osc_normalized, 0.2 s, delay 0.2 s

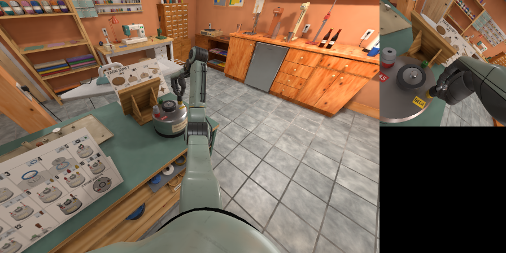R 742 342 223, 6 1 -100, 38 93 4, 10, tips 17 38 148, 31 69 150, 6 66 149, -13 51 68. Base. Head 21 45. Camera 106 29 637, 66 25 -71, 36 -93 0

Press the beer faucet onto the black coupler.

[0.000, 0.000, 0.000, 0.000, 0.000, 0.000, 0.77, 0.000, 0.000, 0.000, 0.002, 0.008, 0.002, 0.000, 0.007, 0.004, 0.000, 0.000, 0.000, 0.000, 0.000, 0.000, 0.000, 0.000]
